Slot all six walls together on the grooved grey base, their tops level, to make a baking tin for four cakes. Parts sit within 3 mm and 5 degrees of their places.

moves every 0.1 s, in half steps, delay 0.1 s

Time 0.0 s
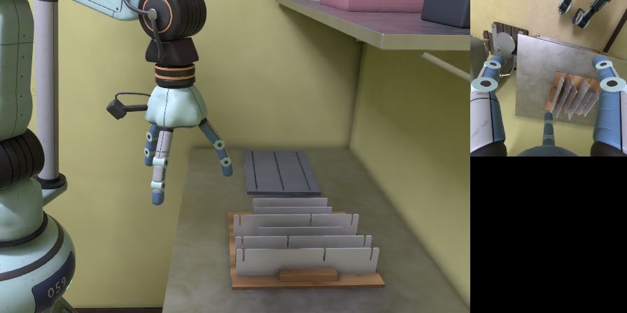C522 R478573410500600500524500597142t500418647i571541647m429541647e401496447

hold
B500501501
B500505504
B501511508
B501516512
B501521516
B501525519
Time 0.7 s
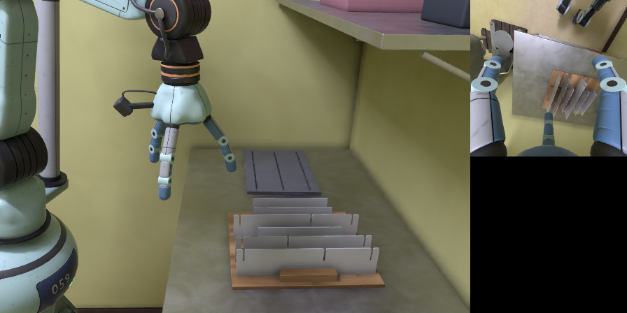C522 R480573416500600500522500598142t500418647i571541647m429541647e403496452

B501528522
B501531525
B501534527
B501536527
B501536528
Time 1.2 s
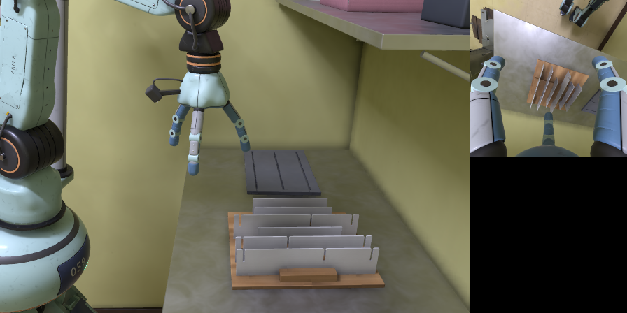C522 R487573439500600500513500599142t500418647i571541647m429541647e407496468

B501536528
B501536528
B501535527
B501532525
B501529522
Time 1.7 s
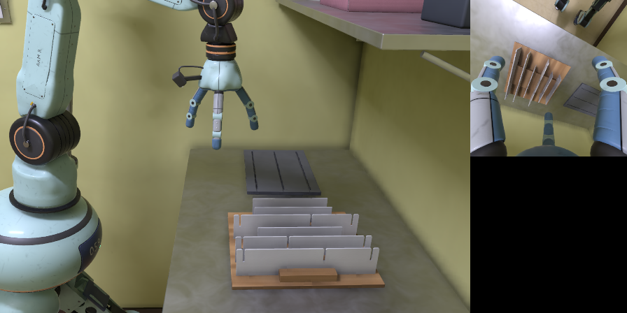C522 R493573469500600500503500600142t500418647i571541647m429541647e410496489

B501525519
B501521517
B501516513
B501511509
B500507505
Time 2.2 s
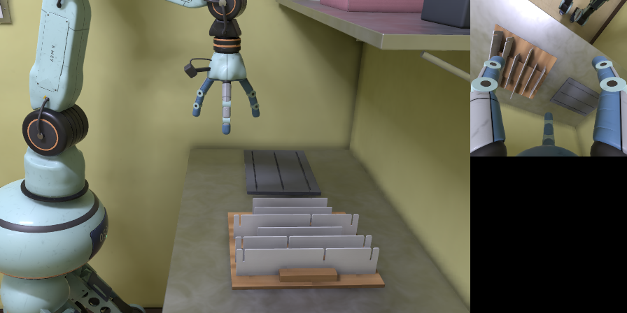C522 R495573489500600500496500600142t500418647i571541647m429541647e411496503

hold
hold
hold
hold
hold
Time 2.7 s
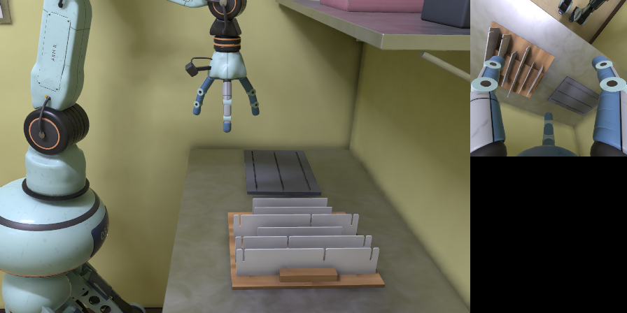C522 R495573491500600500495500600142t500418647i571541647m429541647e410496505

hold
hold
hold
R500490500e500490500
R502470500e500472500
R504454501e500456500
